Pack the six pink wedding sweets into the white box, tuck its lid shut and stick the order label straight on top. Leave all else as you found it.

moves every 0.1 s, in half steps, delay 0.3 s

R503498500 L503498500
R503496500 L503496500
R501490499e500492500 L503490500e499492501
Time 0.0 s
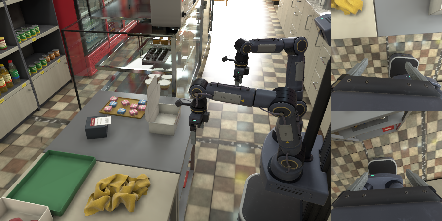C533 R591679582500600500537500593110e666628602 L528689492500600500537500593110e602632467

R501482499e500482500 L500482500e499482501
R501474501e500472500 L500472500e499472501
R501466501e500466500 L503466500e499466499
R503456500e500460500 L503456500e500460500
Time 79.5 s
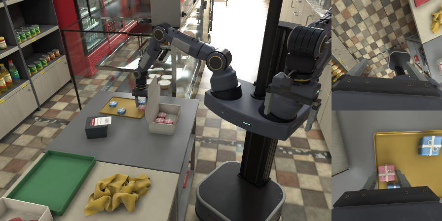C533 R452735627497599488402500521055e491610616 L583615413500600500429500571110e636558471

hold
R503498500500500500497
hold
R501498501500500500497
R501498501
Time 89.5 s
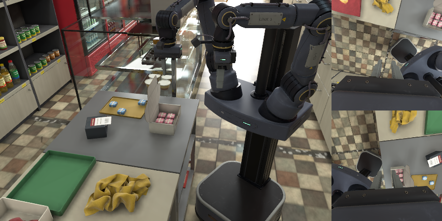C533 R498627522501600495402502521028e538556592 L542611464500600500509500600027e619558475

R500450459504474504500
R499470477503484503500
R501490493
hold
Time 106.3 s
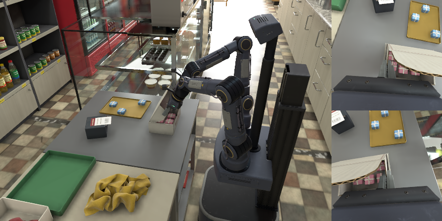C533 R500707609447584513529503596001e601633625 L489707563447584512517497598001e559632493

hold
hold
hold
hold
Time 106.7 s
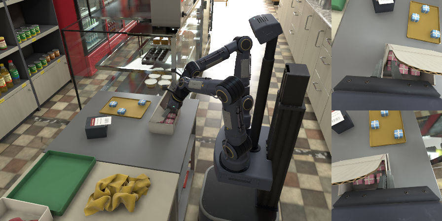C533 R500707609447584513529503596001e601633625 L489707563447584512517497598024e559632493

L504494498
L520470496
L532446494497502500500
L534442496492512500500
L527452498486524503500
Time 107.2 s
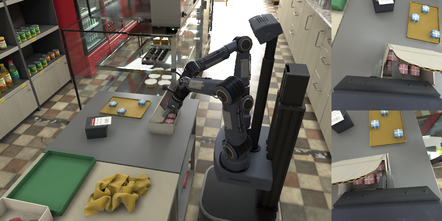C533 R500707609448584513529503596001e601633625 L489707562447584512517497598024e559632492

L518462501482532505500
L513468504480534504500
L510474504479534502500
L511474502478534504500
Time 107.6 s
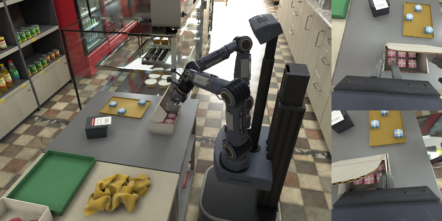C533 R500707609448584513529503596001e601633625 L495696562447584513528503596024e563632487

L511474502479534505500
L513474504480534504500
L510474504480534504500
L510474504480534504500
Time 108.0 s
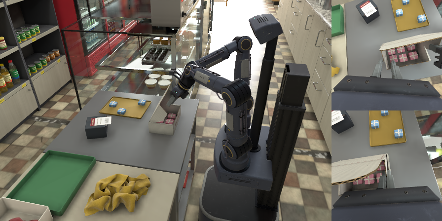C533 R500707609448584513529503596001e601633625 L497691563448585513548516586024e564633486

L510474504480534504500
L510474504480532504500
L510474507480534504500
L509476508479534505500
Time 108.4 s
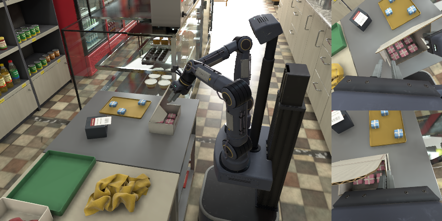C533 R500707609448584513529503596001e601633625 L499685564449585513569531566024e564633486

L503478511479534505500
L501480514479534505500
L499480518480534504500
L498480520480534504500
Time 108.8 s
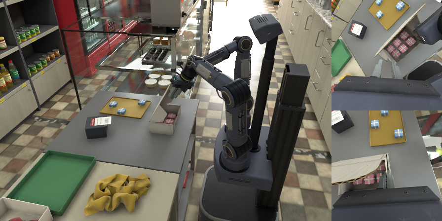C533 R500707609448584513529503596001e601633625 L501680565450586513581541542024e564633487

L495482523480534504500
L494484524480534504500
L493484526480534504500
L490488526480532504500
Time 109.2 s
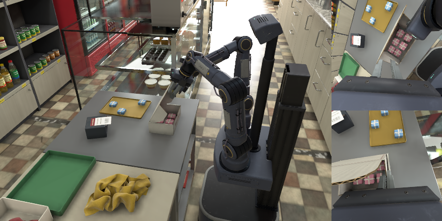C533 R500707609448584513529503596001e601633625 L500676569451587512587547515024e561632490

L481508523483526503500
L477528519489518503500
L475536512
L480534506499504501500
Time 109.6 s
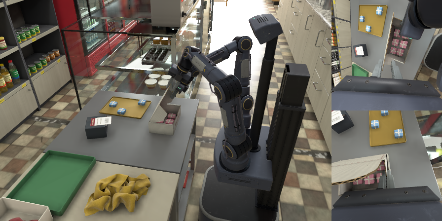C533 R500707609448584513529503596001e601633625 L498674574453587512587549490024e558632496

L490520502
hold
hold
L501498499500500500476
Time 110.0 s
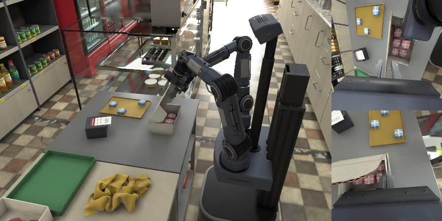C533 R500707609448584513529503596001e601633625 L493680577452587511585549480024e554633500

hold
hold
hold
hold
hold
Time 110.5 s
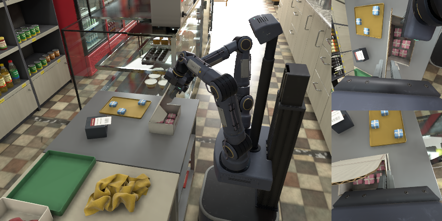C533 R500707609448584513529503596001e601633625 L493681577452587511585549480013e554633500

hold
hold
R501498499501500501523
hold
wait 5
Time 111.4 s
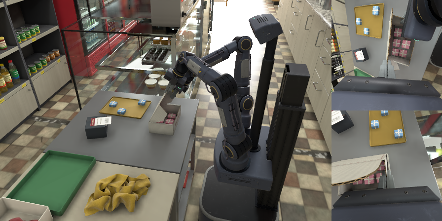C533 R500707609448584513529503596001e601633625 L493681577452587511585549480001e554633500

hold
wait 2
R510484498
R525458493
R536448508499496499500
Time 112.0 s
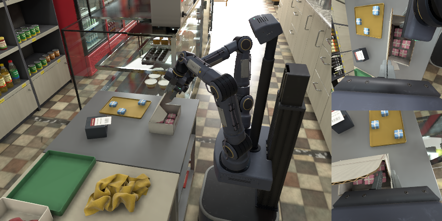C533 R500707609447584513529503596024e601633625 L493681577452587511585549480001e554633500

R539458544500488494500
R530480574501480490476
R517494581501474487500
R497506568502470486500
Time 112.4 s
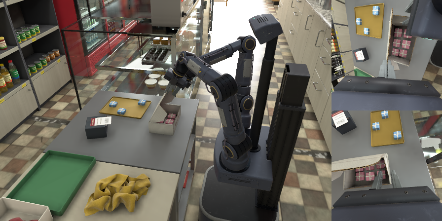C533 R504701609447584512527503596024e606633628 L493681577452587511585549480001e554633500

R475514545504466484500
R459518524504464484500
R451518515504464484500
R451518512504466484500
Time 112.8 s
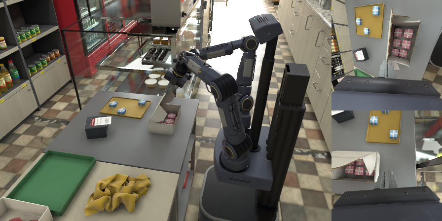C533 R506699625454589503508501600003e611634630 L493681577452587511585549480001e554633500

R451516512504466484500
R452516510504466484500 L504500498503500506500
R449518510504464484500 L507502498505500515500
R452520505504464484500e413522491 L511504497507500525500
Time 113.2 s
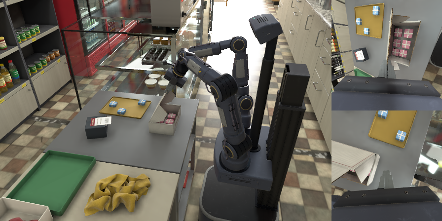C533 R497703628464593496485499599000e595633627 L493681577452587511585549480001e554633500

R459520497502466486500 L511506497508500532500
R461520486502466486500 L513508495510500536500
R465522476502466486500 L511510497510500536500
R469522466504466484500 L511510497510500536500
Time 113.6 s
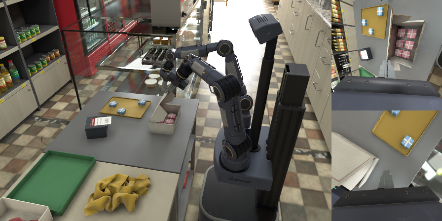C533 R486707630478597490458500591000e577637625 L494682577442580513578560482001e557632497

R473524456504466484500 L510510495510500536500
R475524450502466486500 L508510497510500536500
R478526444502466486500 L508512497509500538500
R478526444504466484500 L508512497509500538500
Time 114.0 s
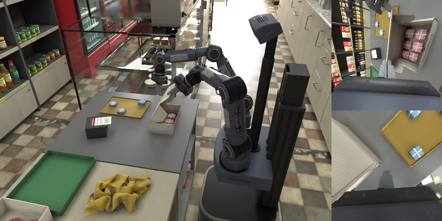C533 R479711626490599488440504580000e562643623 L496684577425564517562577486001e562632492

R477526443504464484500 L507512498509498538500
R477524446502466486500 L504512498510498536500
R478526444502466486500 L506512500509500538500
R485526445504472487500 L504512498509500538500
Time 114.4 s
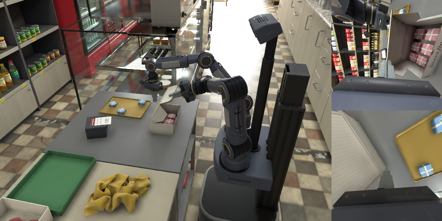C533 R474717613506599490421511561000e550651618 L497687576410537521536593491001e563631493

R494528445502478491500 L504512498509500538500
R503526456501488496500 L503512500508500535511
R508522461 L504510501508500532500
R507514474 L504506501505500521500
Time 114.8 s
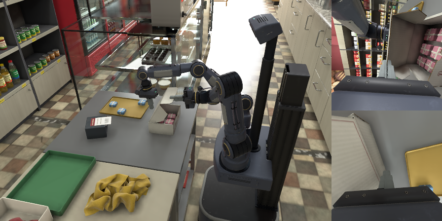C533 R470722603517598494412517543000e539661610 L498689576403514522514599497001e560631503

R507506487 L503502500502500510500
hold
hold
hold
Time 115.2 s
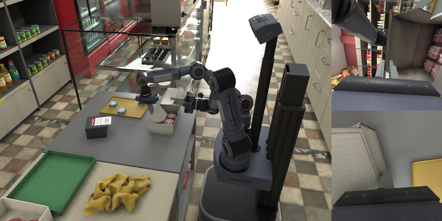C533 R471727595519598496410519539000e537663607 L499691576403491523492600502012e556633516

L504512498500500497522
L508524497500500494540
L511536497497500486540
L510540498493500478540
L508542497492500471540
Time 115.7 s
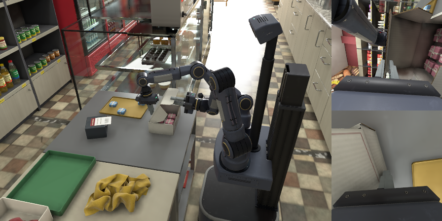C533 R471727595519598496410519539000e538662607 L499692576403492522492600502012e556633518

L508542497492500465526
L508540497491500462500
L508538497490500464500
L508536497490500464500
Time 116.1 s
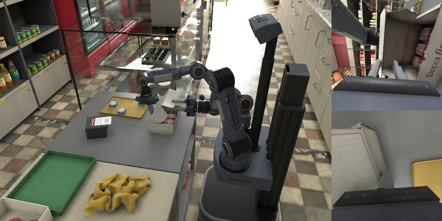C533 R471727595519598496410519539000e538662607 L501700575403506522506600499044e556633517

L511532497491500462500
L511530497493500463500
L514532497493500466500
L514536497493500475500
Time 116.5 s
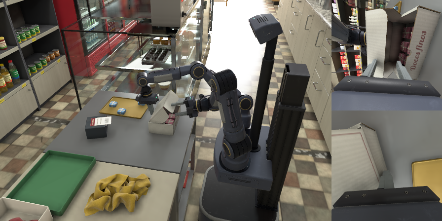C533 R471727595519598496410519539000e538662607 L502708575408532521531595492056e556632509

L517540497495500482500
L515542495497500489500
L514538497
L511534497
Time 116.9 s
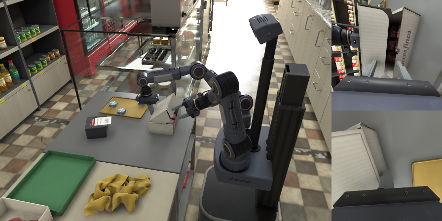C533 R471727595519598496410519539000e537662607 L505714574417552520551586489056e557632505

L507528498
L506516500
hold
hold
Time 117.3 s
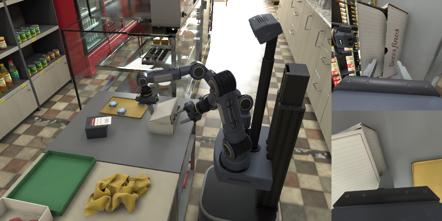C533 R471727595519598496410519539000e537662607 L508723574420557519556582487056e555632509

L500498500
R500494500 L504496498
R497470500 L525484485
R499442501 L545472466
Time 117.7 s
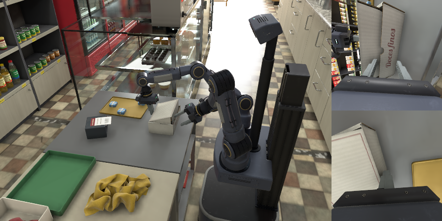C533 R471727595519598496410519539000e538662607 L508725573420557519556582487056e554633511

R517426494500500508500 L544464443
R540426486502502515500 L527464435
R563430476505502521500 L514474453
R574444473507500522500
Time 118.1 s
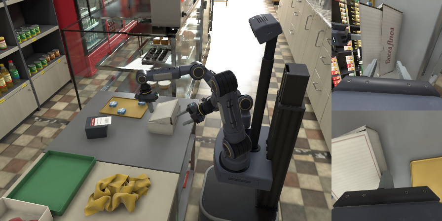C533 R470722595519598496410519539000e537662606 L513722570420557519556582487056e557632506

R581458471505500518500 L501500499
R589466468503500511500
R585486467502500504500
R575506472
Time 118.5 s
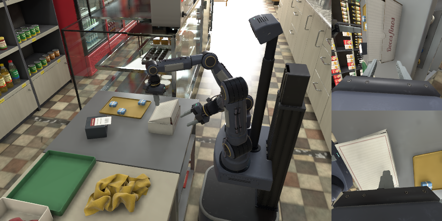C533 R479709592508600498409508540000e555646608 L517717561420557519556582487056e563631492

R550532481
R527550492
R511556497e498500493
R507552498
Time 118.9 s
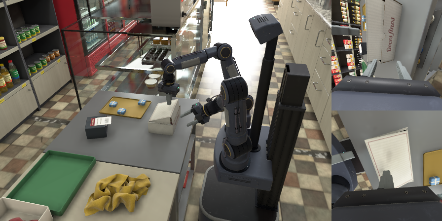C533 R498705585500600500408500540000e572636611 L517717561420557519556582487056e563631492

R504542498
R504528498
R503522500
R503516500
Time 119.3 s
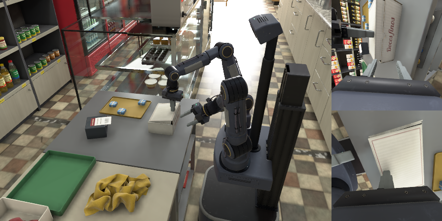C533 R502716584500600500408500540000e572636610 L517717561420557519556582487056e563631492

hold
hold
hold
R501472501 L473488502500496503477
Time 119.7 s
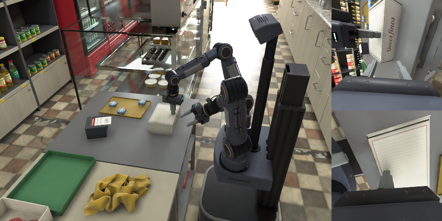C533 R502721584500600500408500540000e571636610 L517717561420557519556582487056e563631492

R502446504501498501500 L444476505500494506500
R495428523 L418468509499490507500
R490428546 L410464509500488508500
R478440565 L406462511499488510500
